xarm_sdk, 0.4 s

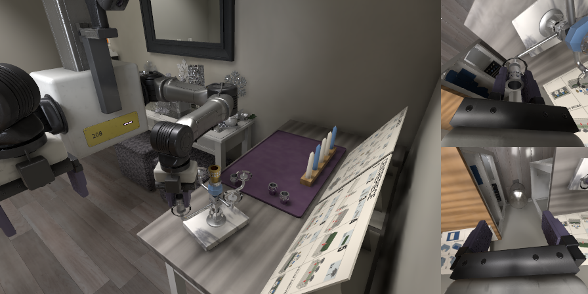R 500 -341 332, 0 0 -100, 0 100 0, 94. L 515 -86 173, 0 -1 -100, 83 55 -1, 29. Base. Camera 905 -400 593, -55 68 -48, 79 62 -2
right.set_servo_cartesian([500.2, -340.6, 332.3, -180.0, -0.1, 180.0])
right.set_gripper_position(850)
left.set_servo_cartesian([514.8, -86.3, 173.2, -179.7, 0.4, 123.7])
left.set_gripper_position(262)
base.move(0.0, 0.0, 0.0)

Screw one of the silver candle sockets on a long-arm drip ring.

right.set_servo_cartesian([500.0, -339.9, 331.9, -180.0, -0.1, 180.0])
left.set_servo_cartesian([514.5, -84.2, 172.3, -179.7, 0.3, 113.4])
left.set_gripper_position(398)
